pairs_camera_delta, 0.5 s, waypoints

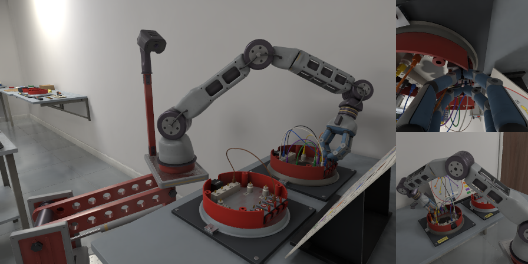R 465 83 919, -43 90 -7, 58 21 -79, 0, tips 17 -6 147, 18 8 145, -18 8 147, -18 -6 146. Base. Camera 414, -2 -96 -27

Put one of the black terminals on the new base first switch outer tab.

position x=+2 y=-4 z=-1 rotation rx=-0.6 ry=-5.7 rz=-1.9 thumb thumb_x=+2 thumb_y=+45 thumb_z=-37 index index_x=+0 index_y=-51 index_z=-49 middle middle_x=+0 middle_y=-1 middle_z=+0 ring ring_x=+0 ring_y=-1 ring_z=+1 | base forward=+0 left=+0 turn_left=+0.0
